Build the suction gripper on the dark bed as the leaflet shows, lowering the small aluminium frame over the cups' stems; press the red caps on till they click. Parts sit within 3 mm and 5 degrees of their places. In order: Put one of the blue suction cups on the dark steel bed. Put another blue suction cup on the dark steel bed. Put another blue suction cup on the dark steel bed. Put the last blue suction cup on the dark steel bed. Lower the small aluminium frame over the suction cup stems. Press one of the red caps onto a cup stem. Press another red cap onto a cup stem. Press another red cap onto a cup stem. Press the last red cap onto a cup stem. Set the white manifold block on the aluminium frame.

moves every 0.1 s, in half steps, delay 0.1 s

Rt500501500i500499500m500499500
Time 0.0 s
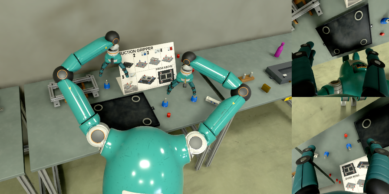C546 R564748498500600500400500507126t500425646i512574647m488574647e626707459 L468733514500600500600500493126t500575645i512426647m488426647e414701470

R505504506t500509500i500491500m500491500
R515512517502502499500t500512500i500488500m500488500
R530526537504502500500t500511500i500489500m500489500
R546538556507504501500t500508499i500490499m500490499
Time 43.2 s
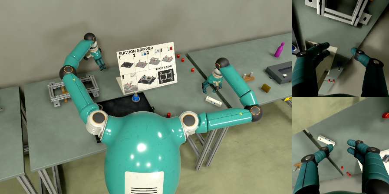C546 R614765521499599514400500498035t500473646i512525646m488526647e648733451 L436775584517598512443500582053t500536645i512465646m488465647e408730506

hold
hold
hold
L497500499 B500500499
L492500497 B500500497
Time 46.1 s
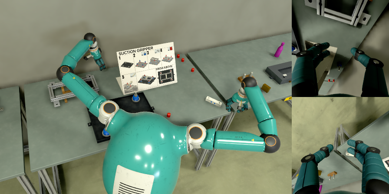C546 R644765481504599513405499531035t500473646i512525646m488526647e653733404 L436775583517598512443499582053t500536645i512465646m488465647e403731507

L464500484500494500500 B500499484
L465502487500496500500 B500499486
L472500487500496500500 B500499488
L477498489500496500500 B500500490
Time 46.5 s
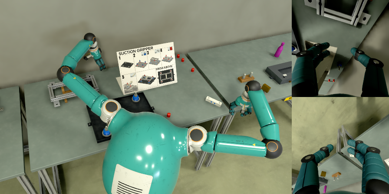C546 R647765475504599513406499535035t500473646i512525646m488526647e652733398 L436775584517598513443499582053t500536645i512465646m488465647e404732507

L481500491500496500500 B500500492
L484502494 B500500494
L491500495498498501500 B500500495
L497500497
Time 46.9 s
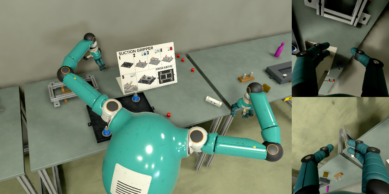C546 R648765473505599513407499537035t500473646i512525646m488526647e651733395 L436775584517598512443500582053t500536645i512465646m488465647e404732507

hold
hold
hold
L501500502
L505502511504502494500
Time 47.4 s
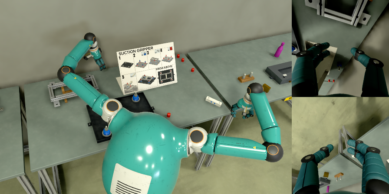C546 R648765473505599513407500537035t500473646i512525646m488526647e651733395 L436775584517598512443500582053t500536645i512465646m488465647e404732507

L511508524509506487500
L521514545515512475500
L534520564521518464500
L544526577523520459500
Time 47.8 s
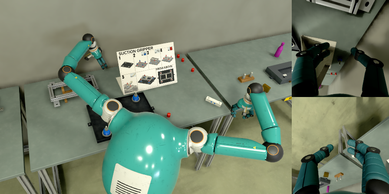C546 R648765473505599513407500537035t500473646i512525646m488526647e651733395 L442778593535591520451501587053t500536645i512465646m488465647e406733510

L552530579523518459500
L559534570517512466500
L561534556511508477500
L566532542507506486500
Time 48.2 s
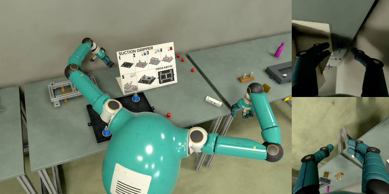C546 R648765473505599513407500537035t500473646i512525646m488526647e651733395 L455784609559577525460501592053t500536645i512465646m488465647e413738520

L568534532506502493500
L570534527503500497500
L571534525e537510533
L566532524
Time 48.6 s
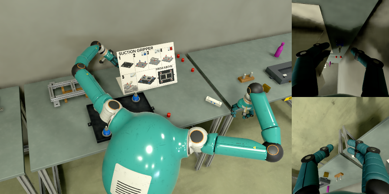C546 R648765473505599513407500537035t500473646i512525646m488526647e651733395 L470792615562574526462500592053t500536645i512465646m488465647e420741528

L558528521
L542522514
L524512509
L511506504
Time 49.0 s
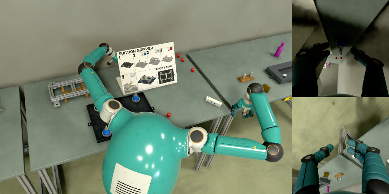C546 R648765473505599513407500537035t500473646i512525646m488526647e651733395 L480796619562574526461500592053t500536645i512465646m488465647e426744532

hold
hold
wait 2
L510506507
L521514512
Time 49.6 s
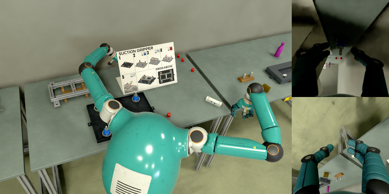C546 R648765473505599513407500537035t500473646i512525646m488526647e651733395 L480797619562574526461500592053t500536645i512465646m488465647e427744533

L533522518
L539528522
L537530518
L531530514t500496500i500504500m500504500
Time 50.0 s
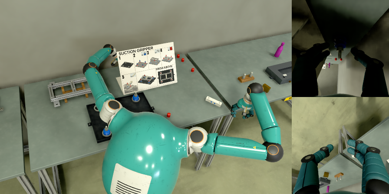C546 R648765473505599513407500537035t500473646i512525646m488526647e651733395 L488802623562574526461500592053t500536645i512465646m488465647e435748537

L522524510t500495500i500505500m500505500
L516516506t500495500m500505500
L508508503t500495500i500505500m500505500
Lt500495500i500505500m500505500
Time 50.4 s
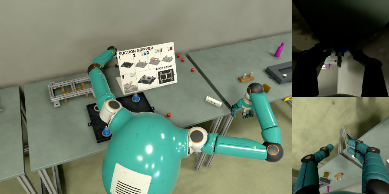C546 R648765473505599513407500537035t500473646i512525646m488526647e651733395 L492806625562574526461500592045t500531646i512469646m488470647e438751539

Lt500495500i500505500m500505500
Lt500495500i500505500m500505500
Lt500495500i500505500m500505500
Lt500500499i500499500m500505500
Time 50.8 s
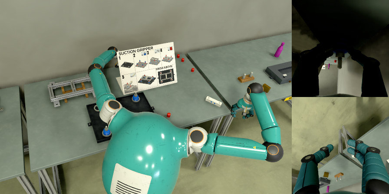C546 R648765473505599513407500537035t500473646i512525646m488526647e651733395 L492807625562574526461500592035t500526646i512473647m488475647e438751539

Lt500501500i500499500m500505500
Lt500497499i500502499m500501499
Lt500492498i500506499m500503499
Lt500489498i500507499m500504499
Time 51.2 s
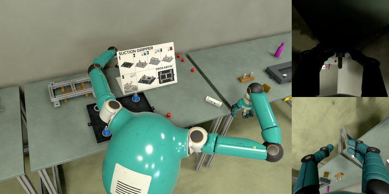C546 R648765473505599513407500537035t500473646i512525646m488526647e651733395 L492807625562574526461500592034t500527646i512473647m488477647e438751539

Lt500492498i500505499m500504499
Lt500492498i500506499m500505499
L500498500i500507498
L495488498m500506498
L484478494t500492498
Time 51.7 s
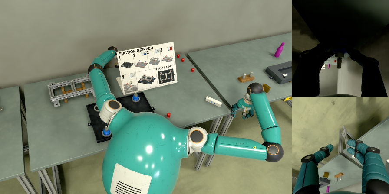C546 R648765473505599513407500537035t500473646i512525646m488526647e651733395 L492806625562574526461500592032t500525645i512473647m488477647e438750539

L473470488i500507498
L461466483
L440466475
L424466469
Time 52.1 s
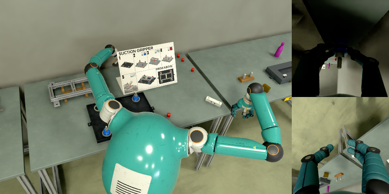C546 R648765473505599513407499537035t500473646i512525646m488526647e651733395 L485800622562574526461500592032t500525646i512474646m488478646e429746534

L416464466
L417464463
L418464461
L423464456
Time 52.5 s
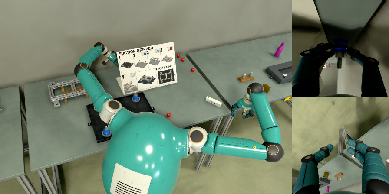C546 R648765473505599513407499537035t500473646i512525646m488526647e651733395 L467792614562574526461500592032t500525646i512474646m488478646e417741524

L430466444
L440470428
L462474408
L482478389
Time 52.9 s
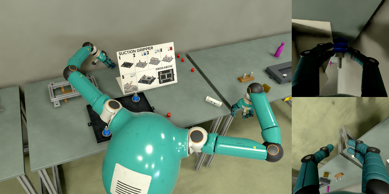C546 R648765473505599513407499537035t500473646i512525646m488526647e651733395 L452785600562574526461500592032t500525646i512474646m488478646e404735508

L498484382t500490497i500508498e448482396
L510490383t500489497i500509498m500507498e458490400
L517494398
L512498417498502501500
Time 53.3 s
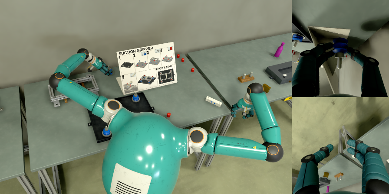C546 R648765473505599513407499537035t500473646i512525646m488526647e651733395 L452782575562574527461499592032t500525646i512474646m488478646e394732486

L510496445t500490497
L505498467
L502500486
hold
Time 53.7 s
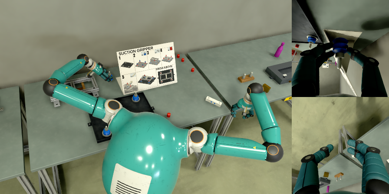C546 R648765473505599513407499537035t500473646i512525646m488526647e651733395 L454781564561574526461500592032t500525646i512474646m488478646e393731479

hold
L500500500 B500500501
B500499509
B499496524
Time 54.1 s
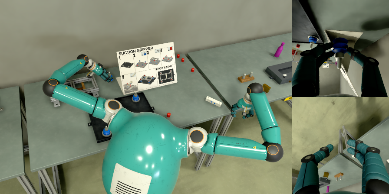C546 R648765473505599513407500537035t500473646i512525646m488526647e652733396 L454781563562574526461500592032t500525646i512474646m488478646e392731478

B498494541
B497492554
B497491562
B498490566
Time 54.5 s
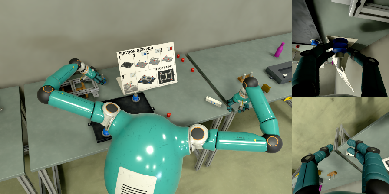C546 R642765489503599514403500524035t500473646i512525646m488526647e657733416 L437781552557574534449500586032t500525646i512474646m488478646e388731456

B498490565
B498491557
B498493546
B498496531
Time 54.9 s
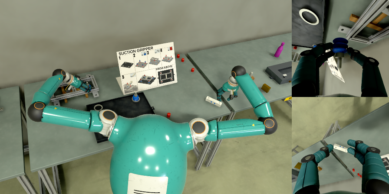C546 R631765509500599514400500505035t500473646i512525646m488526647e659733439 L418781533550574544434500575032t500525646i512474646m488478646e388731431

B499498515
hold
hold
hold
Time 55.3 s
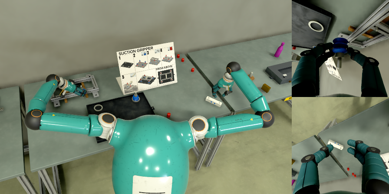C546 R628765513500599514400500501035t500473646i512525646m488526647e659733442 L415781528548574546431500572032t500525646i512474646m488478646e388731427

hold
L511502495
L525504488
L548508480
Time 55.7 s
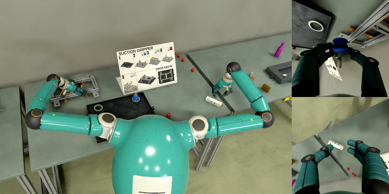C546 R628765513500599514400500501035t500473646i512525646m488526647e659733442 L416782527548575546431500572032t500525646i512474646m488478646e388731426

L566512472
L577518467
L577524467e506496484
L561534474
